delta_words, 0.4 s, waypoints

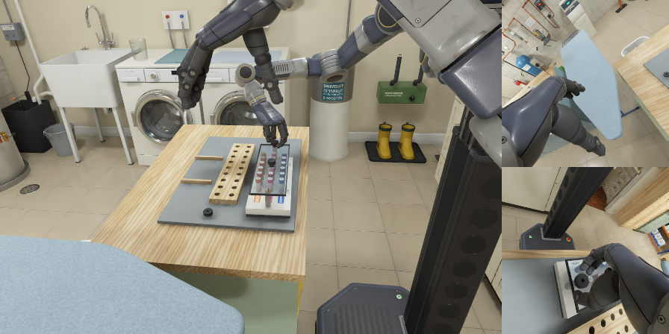R 55 514 1043, 1 100 0, 68 -1 -74, 37, tips 15 21 124, 24 73 125, 6 73 125, -10 40 66, -21 39 59. L -31 156 464, 0 100 0, 99 0 -15, 96, tips 15 12 123, 21 -106 124, 4 -106 125, -13 -107 122, -28 -104 102. Base. Camera 627, -2 50 86, 100 5 0

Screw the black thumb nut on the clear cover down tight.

R away 1 tipaway 0 close 6t500505500i500496500m500495500r500500500l501500499 L right 0 tipaway 0 B500500500
